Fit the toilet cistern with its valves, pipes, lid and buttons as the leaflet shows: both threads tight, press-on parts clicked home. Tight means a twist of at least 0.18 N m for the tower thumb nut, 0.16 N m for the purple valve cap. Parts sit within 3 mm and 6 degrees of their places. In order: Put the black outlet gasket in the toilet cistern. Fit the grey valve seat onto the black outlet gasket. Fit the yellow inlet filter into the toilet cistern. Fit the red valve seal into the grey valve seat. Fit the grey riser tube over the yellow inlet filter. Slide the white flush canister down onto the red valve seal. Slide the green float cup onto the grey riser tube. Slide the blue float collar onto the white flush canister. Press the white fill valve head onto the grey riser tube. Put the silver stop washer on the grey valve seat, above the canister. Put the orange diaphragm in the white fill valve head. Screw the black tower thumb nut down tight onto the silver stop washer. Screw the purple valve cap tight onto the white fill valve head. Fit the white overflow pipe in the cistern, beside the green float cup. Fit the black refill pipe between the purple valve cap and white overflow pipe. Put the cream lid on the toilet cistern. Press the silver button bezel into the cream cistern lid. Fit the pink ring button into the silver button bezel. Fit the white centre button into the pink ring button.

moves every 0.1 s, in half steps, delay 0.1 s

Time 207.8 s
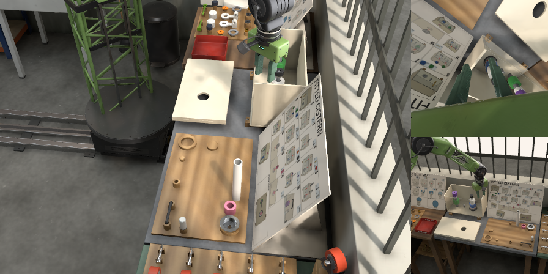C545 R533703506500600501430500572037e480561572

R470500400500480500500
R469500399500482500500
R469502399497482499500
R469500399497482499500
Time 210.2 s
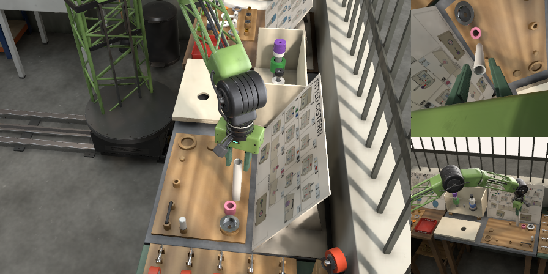C545 R512722438500600500407500537037e466611533

R500518500
hold
R500500500
R500500500500500500474
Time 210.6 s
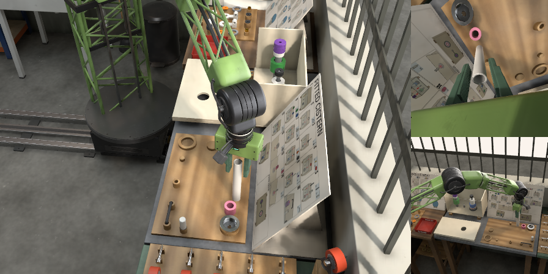C545 R512727438500600500407500537037e466614532

hold
hold
hold
hold
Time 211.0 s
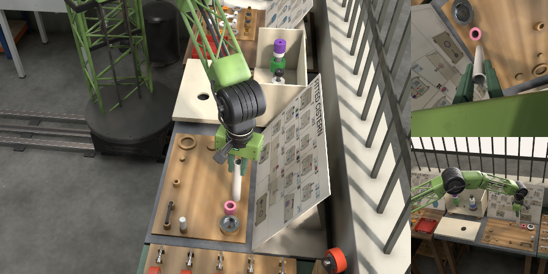C545 R512727438500600500407500537021e466614532

hold
hold
hold
R500474500
R500448500
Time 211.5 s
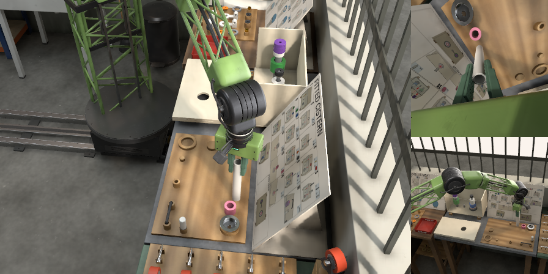C545 R512726438500600500407500537021e466614532

R500422500
R501410502
R503400510
R508396523
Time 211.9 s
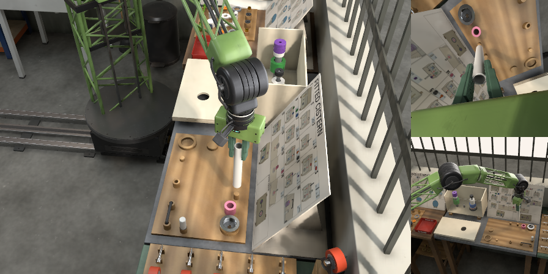C545 R512709438500600500407500537021e465605535

R515406546
R523420569
R529438586
R532456596
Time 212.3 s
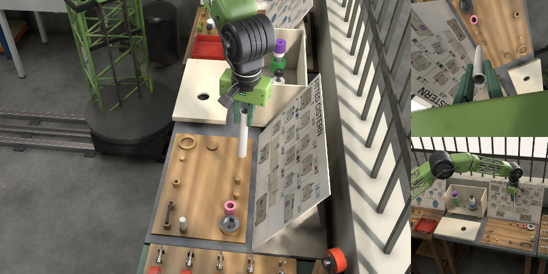C545 R516690450500600500407500537021e465587544

R532468600
R534472604
R535476606
R537478605
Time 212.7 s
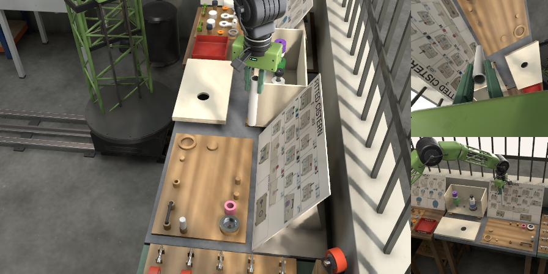C545 R523683472500600500407500537021e469568558

R536476603
R534476604
R534476604
R534478604
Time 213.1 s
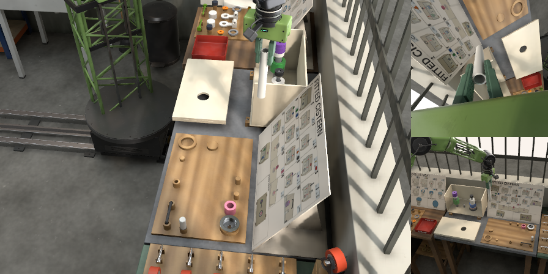C545 R531678495500600500407500537021e473555572

R534478604
R536476603
R536476603
R534478604
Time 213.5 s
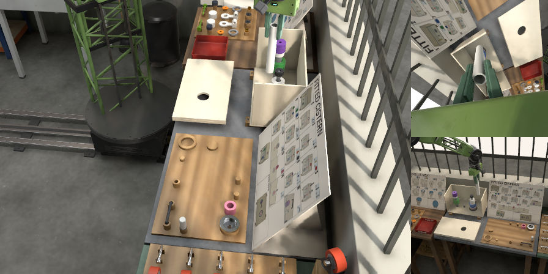C545 R539673517500600500407500537021e476544587

R535484606
R534492604
R534512595
R529532584
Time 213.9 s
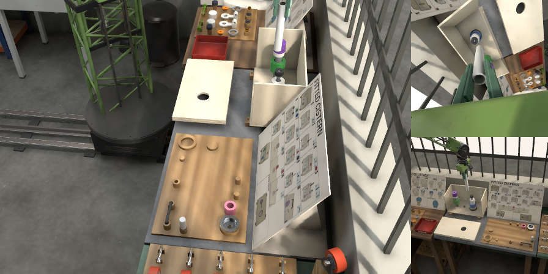C545 R546671540500600500407500537021e479536601

R521560561
R512582536
R506600515
R503606505
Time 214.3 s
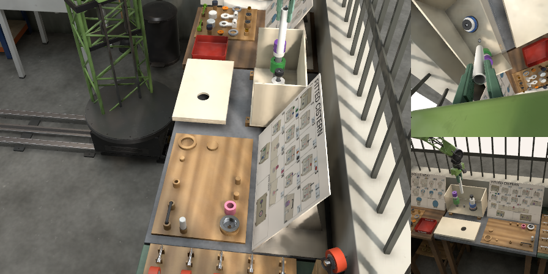C545 R550685551500600500407500537021e486539605

R500600500
R499590498
R500570500
R500548500
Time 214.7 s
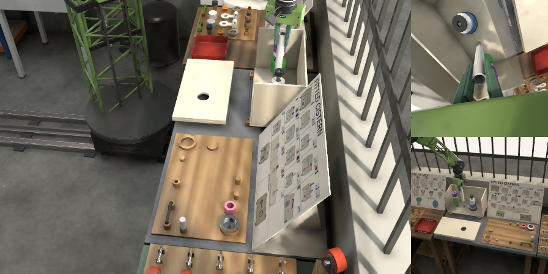C545 R550706552500600500407500537021e495551598

R500524500
hold
hold
hold
R500512500
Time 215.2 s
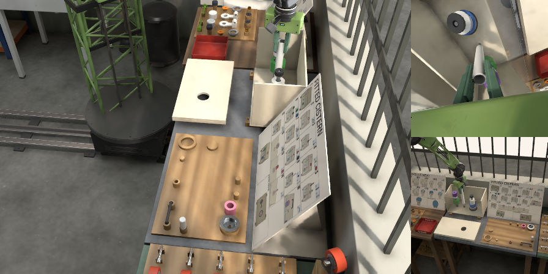C545 R551711552500600500407500537021e498555596

R498524501
R498528501
R500524500
R500526500
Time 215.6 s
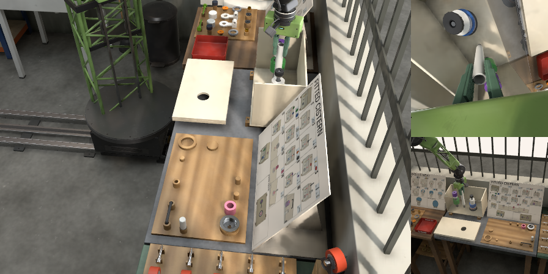C545 R550715552500600500407500537021e499557594

R500532500
R500536500
R500538500
R500534500
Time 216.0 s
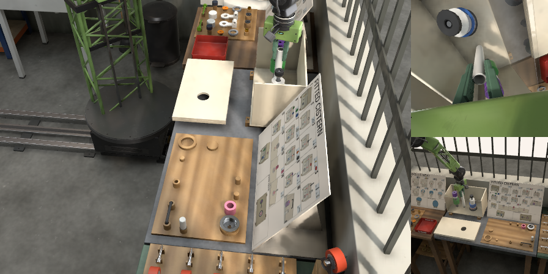C545 R550719552500600500407500537021e501560593

R500532500
R500530500
R498530501
hold
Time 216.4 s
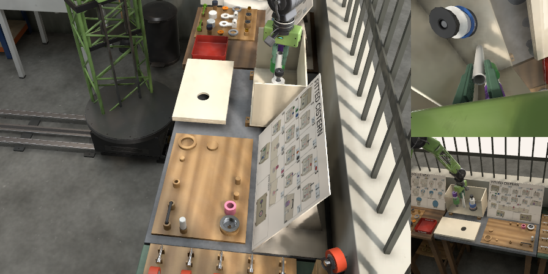C545 R550722552500600500407500537021e502562592

hold
R500516500
R500504500500500500512
R500500500
hold
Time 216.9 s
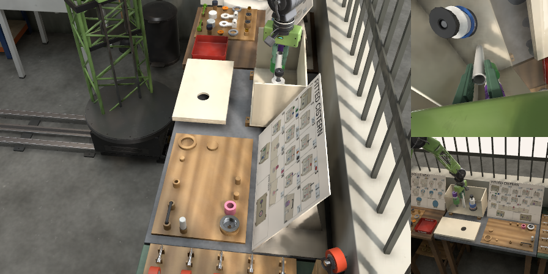C545 R550723552500600500407500537024e502562592

hold
R500496500
R500476500
R498454501
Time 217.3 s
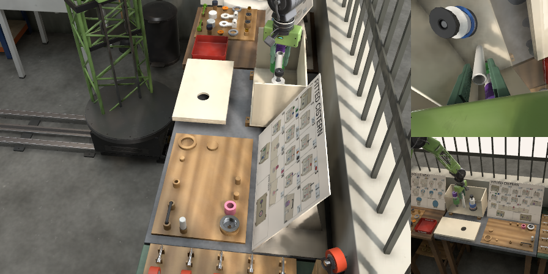C545 R550722552500600500407500537033e502562592

R498438501
R500432500
R497424495
R491420487500500500482
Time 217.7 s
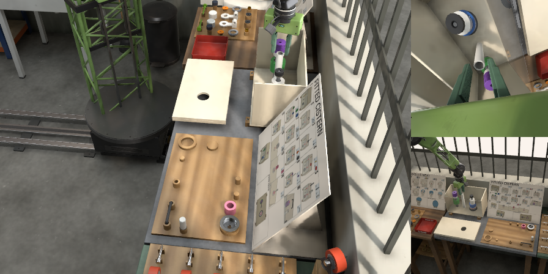C545 R550710552500600500407500537033e497554596

R478434466
R466454448500498500500
R452480430501496502500
R444498419501496502500
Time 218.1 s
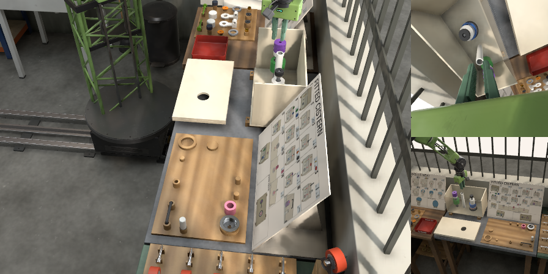C545 R546696545500600500407500536015e488546597

R443514413500496500500
R443524413500496500500
R442530415500494500500
R444530414500494500500
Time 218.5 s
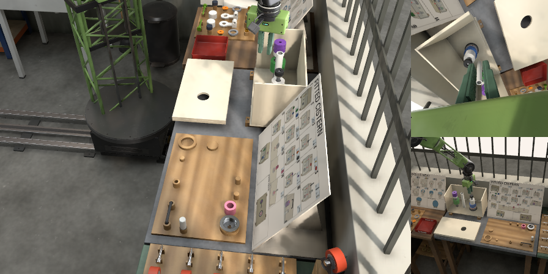C545 R533697527500600500406500533015e481549585

R444530414500496500500
R442530415498496501500
R442530415497494499500
R443530417499494498500
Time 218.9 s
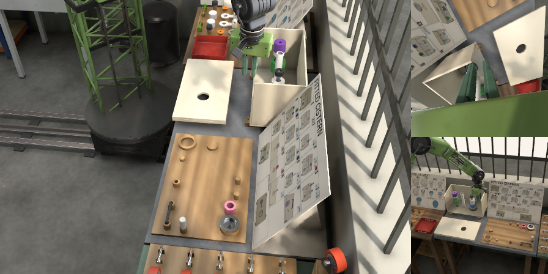C545 R521704508500600501404500530015e474556572

R444530414500494500500
R444530414498494501500
R442528415498494501500
R442528415500494500500
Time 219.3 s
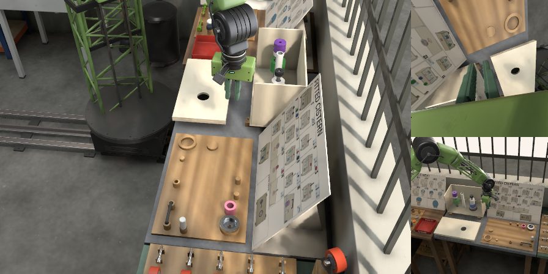C545 R508711490500600500403500525015e467565559

R444530414500496500500
R445530416498496501500
R443530417498494501500
R442530415499494498500
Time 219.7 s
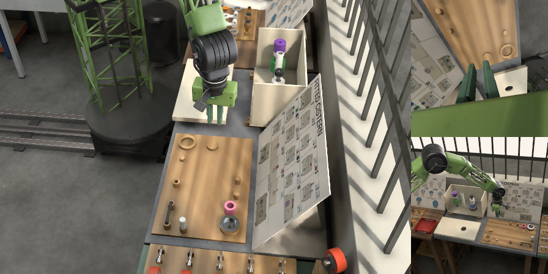C545 R496717471500600500402500522015e459575548

R444530414499494498500
R444530414
R445530416498496501500
R444530414498494501500
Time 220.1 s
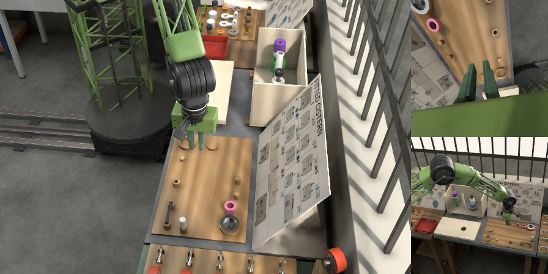C545 R483723453500600501402500518015e450587537

R444536419
R448544423500496500500
R458554436
R469558453497496499500
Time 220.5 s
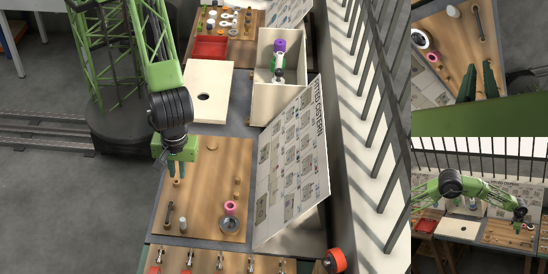C545 R471731435500600501401500514015e442603527

R482552474
R493540488
R501524497500500500500
hold
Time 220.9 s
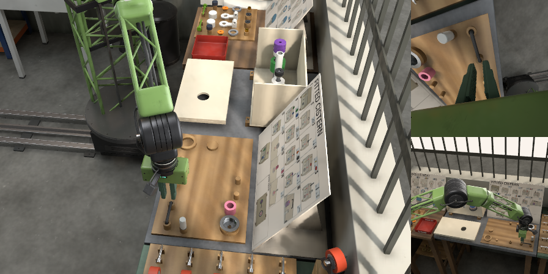C545 R466742428500600500401500512015e440615522

R500498500
hold
R500504500
R500518500
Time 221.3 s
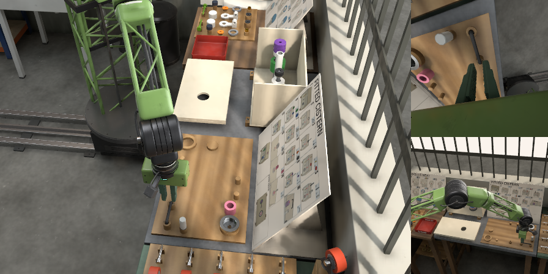C545 R466743428500600500401500512015e440616521

R500532500
R502538499
R500530500
R500516500
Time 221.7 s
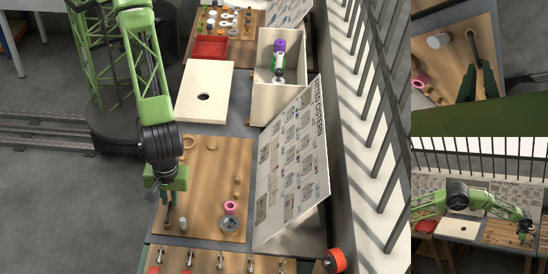C545 R466749428500600500401500512015e440620520

hold
hold
R501500502500500500485
hold
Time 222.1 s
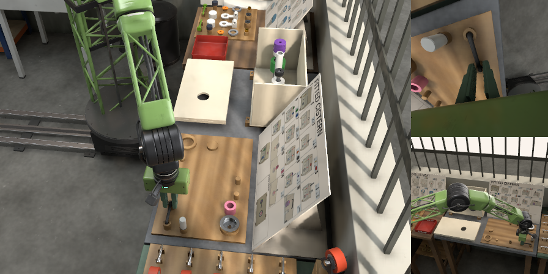C545 R466751428500600500401500512015e440622520

R500500500
hold
hold
hold
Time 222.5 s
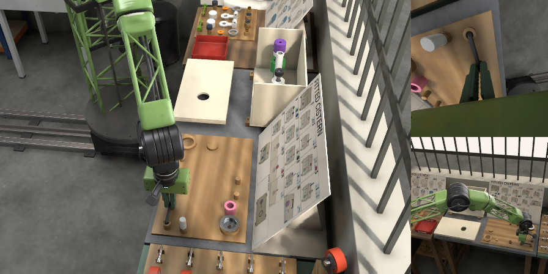C545 R466751428500600500401500512006e440622520

hold
hold
R501472502
R503444505
R513420520
